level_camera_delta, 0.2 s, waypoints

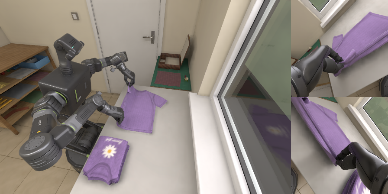R -171 679 547, 0 100 0, 97 1 25, 0, tips 14 40 124, 21 50 125, 5 51 127, -12 46 122, -27 49 110. L -121 623 846, -4 100 1, -96 -5 27, 0, tips 17 -38 124, 22 -52 126, 7 -48 124, -12 -47 122, -28 -49 109. Base. Camera 749, 1 66 75, 100 -1 0

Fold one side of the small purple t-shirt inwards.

R491511501500500500500t507544473i496473485m500484491r500500500l500500500 L503518499499494499500t505457474i496527485m498511494l500500500 B500500500
